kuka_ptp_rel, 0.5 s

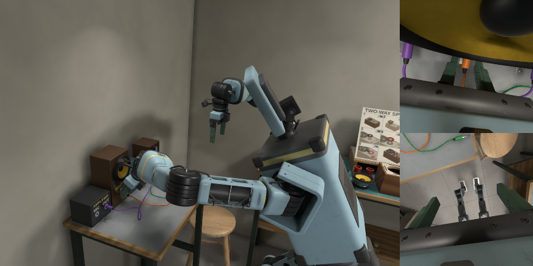R joints 154 20 -89 95 -58 99 -102, 429 -47 271, 0 0 -100, 0 -100 0, 110. L joints 133 38 -111 82 77 -57 53, 702 265 53, 51 1 -86, 5 -100 1, 32. Torso joints 358. Camera 16 1095 742, 38 -86 -36, -90 -42 6

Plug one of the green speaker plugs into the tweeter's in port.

R: PTP_REL {A1 0.14, A2 -0.06, A3 0.08, A4 -0.16, A5 0.07, A6 0.14, A7 -0.03}
L: PTP_REL {A1 4.21, A2 1.44, A3 0.06, A4 5.34, A5 3.23, A6 -1.44, A7 -3.77}
L: GRIP(52.6)
SET_torso({t1 -1.2})
